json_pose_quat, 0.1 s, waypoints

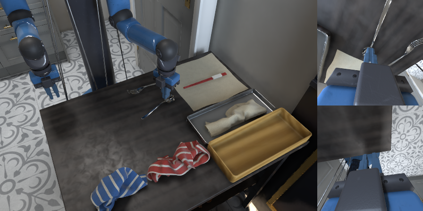R 376 -27 82, 0 0 -100, 51 -86 0, 14. L 335 420 57, 0 0 -100, -60 -80 0, 0. Base. Camera 1026 428 790, -65 -4 -76, -5 100 -1
{"right": {"position": [0.376, -0.027, 0.082], "rotation": [0.002, 0.965, 0.263, -0.002], "gripper": 0.014}, "left": {"position": [0.335, 0.420, 0.057], "rotation": [0.001, -0.949, 0.316, -0.001], "gripper": 0.000}, "base": [0.000, 0.000, 0.000]}

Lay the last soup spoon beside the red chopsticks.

{"right": {"position": [0.376, -0.026, 0.083]}, "left": {"position": [0.345, 0.406, 0.041], "rotation": [0.001, -0.918, 0.396, 0.000], "gripper": 0.030}}
